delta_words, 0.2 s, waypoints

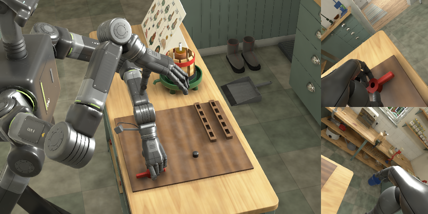R -25 843 1157, 7 100 -6, 100 -7 6, 96, tips 15 -12 123, 21 106 124, 4 106 125, -13 107 122, -28 104 102. L -85 1344 1325, 0 100 0, -30 0 95, 17, tips 17 -24 107, 17 -69 108, 7 -44 74, -10 -40 66, -21 -39 59. Base. Camera 1357, -2 62 79, 100 4 0

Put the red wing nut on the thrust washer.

R right 0 tipaway 0t500500500 L up 2 close 16t500493498i501508497m500500497r500500497l501500497 B500500500
